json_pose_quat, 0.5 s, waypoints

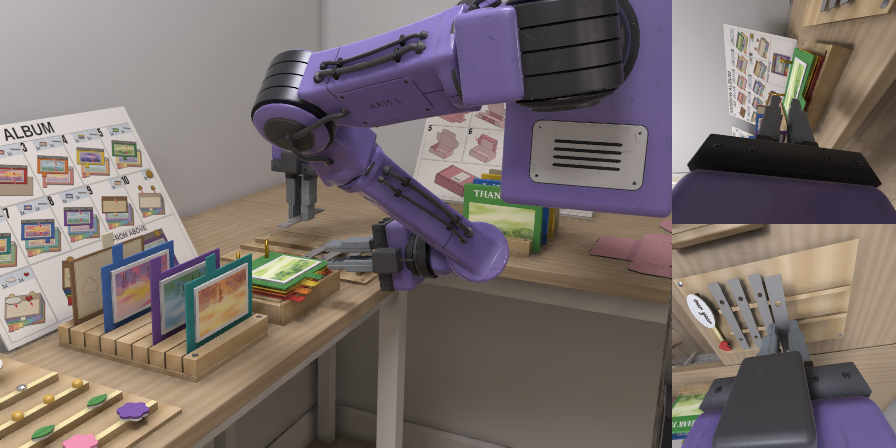R 546 -261 54, 0 0 -100, 100 -9 0, 17. L 392 -45 56, 98 -10 -17, -17 0 -99, 15. Base. Camera -8 974 400, 35 -90 -26, -93 -37 1
{"right": {"position": [0.546, -0.261, 0.054], "rotation": [0.001, -0.739, -0.673, -0.002], "gripper": 0.017}, "left": {"position": [0.392, -0.045, 0.056], "rotation": [0.429, -0.515, 0.563, -0.483], "gripper": 0.015}, "base": [0.000, 0.000, 0.000]}

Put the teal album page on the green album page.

{"right": {"position": [0.543, -0.226, 0.079], "rotation": [0.002, -0.739, -0.674, 0.000], "gripper": 0.000}, "left": {"position": [0.407, 0.008, 0.128], "rotation": [0.187, -0.771, 0.457, -0.401]}}
